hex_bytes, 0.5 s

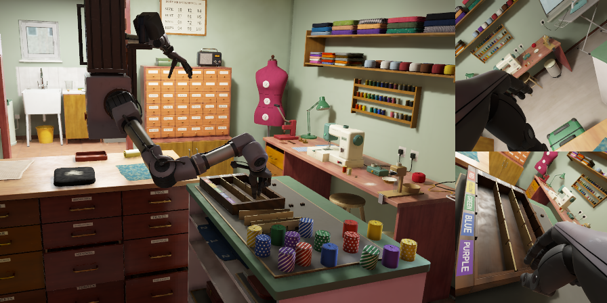R 126 553 1563, 2 100 8, 27 -8 96, 14, tips 15 32 124, 22 62 125, 5 61 125, -11 40 66, -27 37 60. L -256 167 2358, 0 100 0, -94 0 -33, 96, tips 15 12 123, 26 -105 124, 5 -106 125, -16 -106 122, -40 -102 103. Base. Camera 1545, 1 24 97, 100 -3 0

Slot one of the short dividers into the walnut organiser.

800800800800800800D97800800800800800800800800800800800800800800800800800800800800800000800800800800800800800800800800800800800800800410164A75
